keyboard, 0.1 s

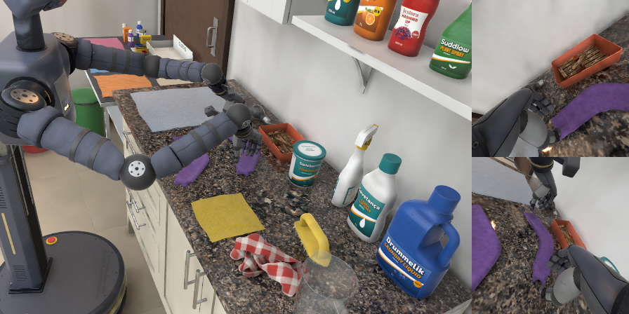R 102 700 1044, 0 100 0, 44 0 90, 39, tips 15 20 124, 21 74 125, 4 75 125, -12 75 122, -27 77 109. L 75 711 1297, 0 100 0, -82 0 -57, 37, tips 15 -21 124, 21 -73 125, 4 -73 125, -12 -73 122, -28 -75 109. Base. Camera 1509, 7 56 82, 99 -12 0

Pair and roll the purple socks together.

R> d8 f10 w15 q3 L> d1 f8 w2 q1 x1
